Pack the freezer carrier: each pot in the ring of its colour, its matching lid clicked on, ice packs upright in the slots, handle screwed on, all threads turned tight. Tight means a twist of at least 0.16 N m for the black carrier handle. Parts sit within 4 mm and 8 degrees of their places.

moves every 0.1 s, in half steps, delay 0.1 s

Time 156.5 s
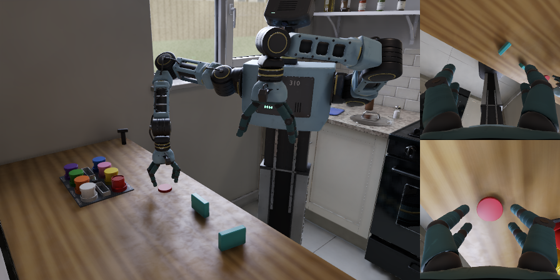C521 R455649538500600500407500463068t518458631i519542631m481542631r481458631e458545597 L536566441500600500407500537112t519566631i519434631m481434631r481566631e610523458

hold
hold
hold
R502518500t500505500i500495500m500495500r500506500
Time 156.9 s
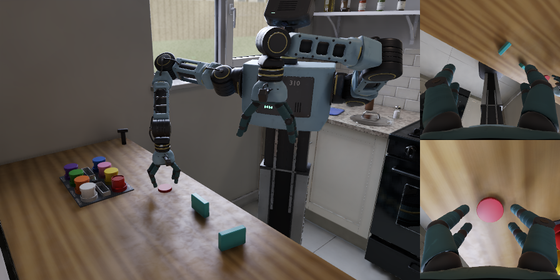C521 R455650538500600500407500463068t518458631i519542631m481542631r481458631e458545596 L537566441500600500407500537112t519566631i519434631m481434631r481566631e610523458

R504536501
R504540501t500505500i500495500
R502530500t500505500i500495500m500495500r500505500
R502516500t500505500i500495500m500495500r500505500
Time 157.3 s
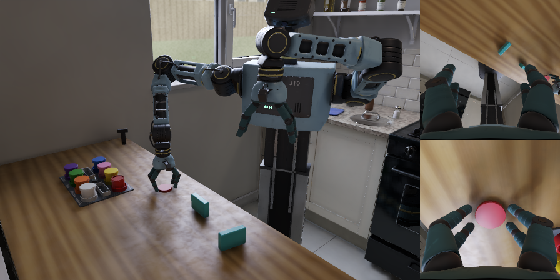C521 R455655538500600500407500463059t518463631i519538631m481538631r481463631e456547594 L536566441500600500407500537112t519566631i519434631m481434631r481566631e610523458

Rt500505500i500495500m500495500r500505500
Rt500505500i500495500m500495500r500505500
Rt500505500i500495500m500495500r500505500
Rt500505500i500495500m500495500r500505500
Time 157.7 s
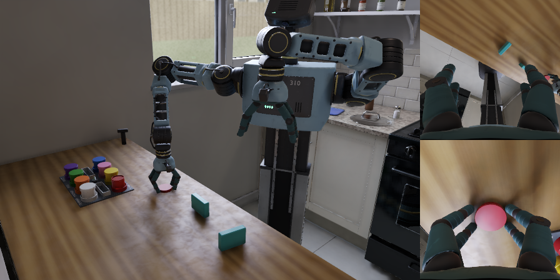C521 R455656538500600500407500463050t518467631i519533631m481535631r481468631e455548593 L537566441500600500407500537112t519566631i519434631m481434631r481566631e610523458

Rt500505500i500495500m500495500r500505500
Rt500505500i500495500m500495500r500505500
R502502502t500502500i500499500m500495500r500500501
R500488502500502500500t500512497i500480495m500480495r500519495
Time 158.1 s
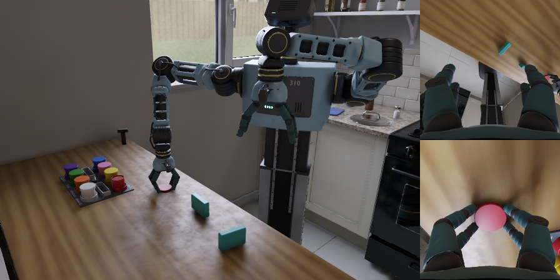C521 R455656537500600500407500463044t518471631i519530631m481532631r481471631e455548593 L537566441500600500407500537112t519566631i519434631m481434631r481566631e610523458

R494472501500506500500t500525491i500461484m500462485r500538484
R477446502500510500500t500534484i500450470m500451472r500550469
R459430502500512500500i500452471m500453473e521478529
R434428503500514500500r500547471e519484526
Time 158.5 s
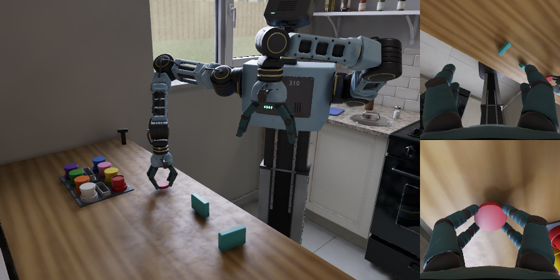C521 R452650537500600500406500467036t519475630i519527631m481528631r481474631e457546595 L536566441501600500407500537112t519566631i519434631m481434631r481566631e610523458

R412436503500514500500t499530486e511494514
R393450503500516500500e502502502
R385462502500514500500e492512490
R384472501502514502500e485520483
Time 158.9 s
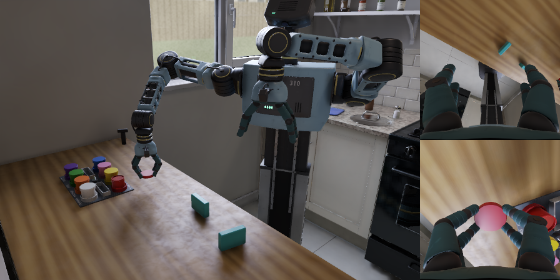C521 R436640538501600500403501476036t519475629i519527631m481528631r481474630e459544599 L537566441500600500407500537112t519566631i519434631m481434631r481566631e610523458

R385480502502514502500
R395488504502516502500
R409494505500514502500
R438504502500510502500
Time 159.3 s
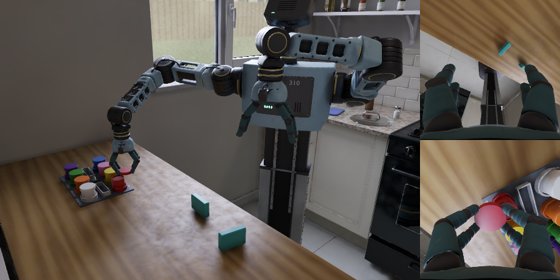C521 R415637538501600500401501485036t519475629i519527631m481528631r481474630e456548595 L536566441500600500407500537112t519566631i519434631m481434631r481566631e611523458

R467510502
R489510502
hold
hold
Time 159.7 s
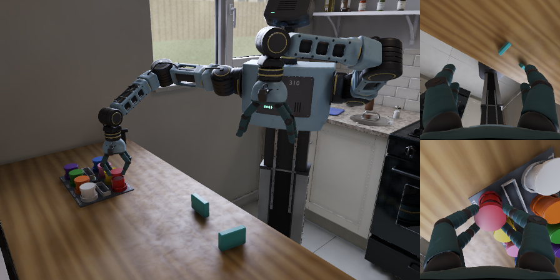C521 R409638538501600500401501488036t519475629i519527631m481528631r481474630e454550591 L536566441500600500407500537112t519566631i519434631m481434631r481566631e611523458

R504500501500502502500
R502500500
hold
hold
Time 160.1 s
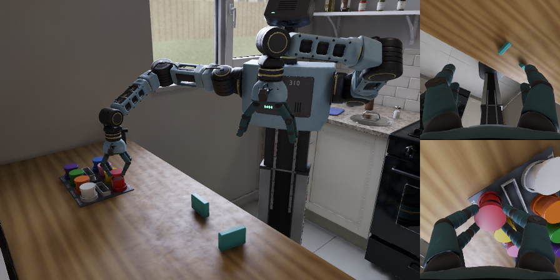C521 R409639538500600500401500489036t519475629i519527631m481528631r481474630e454550591 L536566441500600500407500537112t519566631i519434631m481434631r481566631e611523458

R502506498502500502500
R503514496
R503524496
R502526498500500502500
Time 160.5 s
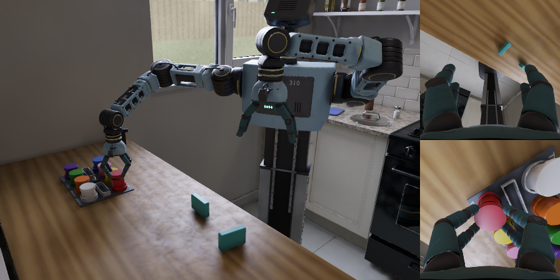C521 R409640537499600501401499489036t519475629i519527631m481528631r481474630e454551590 L536566441500600500407500537112t519566631i519434631m481434631r481566631e611523458

R504526501
R504522501
R504518503t499530487i501452470m501453472r501547471
R504520503
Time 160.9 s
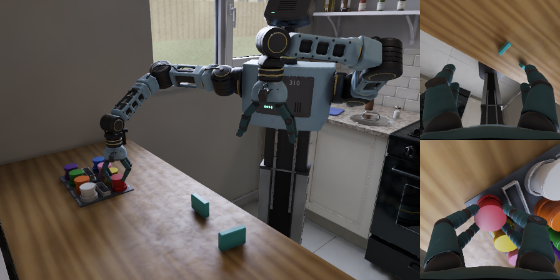C521 R409644537498600500401498489036t519475629i519527631m481528631r481474630e453552588 L537566441500600500407500537112t519566631i519434631m481434631r481566631e611523458

R502524502
R502528502
R502528502
hold
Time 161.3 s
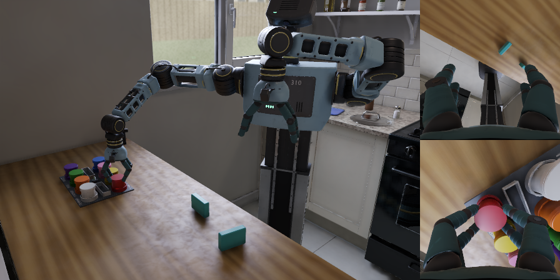C521 R409645537498600500401498489036t519475629i519527631m481528630r481474630e453553588 L538565441500600500407500537112t519566631i519434631m481434631r481566631e610523458

hold
R502512502t499523491i500461482m500462483r500537482
R502498502t500508498i500485496m500486497r500514496
R502496500t500499500i500501500m500501500r500499500
R502492500t500497500i500503500m500503500r500497500
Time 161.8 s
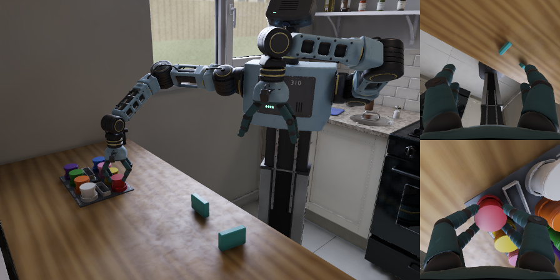C521 R409645537498600500401498489037t520475629i519528631m481528631r481474630e453552588 L537566441500600500407500537112t519566631i519434631m481434631r481566631e610523458

R504476501t500496500i500505500m500505500r500496500
R509460498500498500500t499492501i500507500m500508500r500492500
R533458478500486500500t499491501i500507500m500507500r500492500
R558470454500474500500t499494501i500504500m500503500r500495500
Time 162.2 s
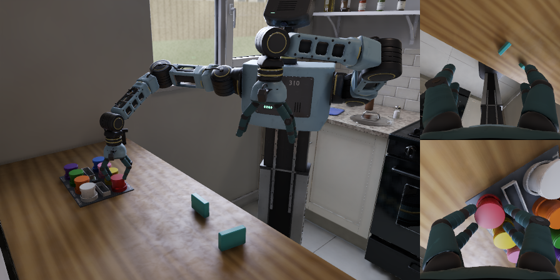C521 R409642537499600500401499488047t520470630i519533631m481533631r481469630e453551590 L536566441501600500407500537112t519566631i519434631m481434631r481566631e610523458

R576484437500462500500
R583492431500458500500
R585494429500456500500
R587496430500458498500
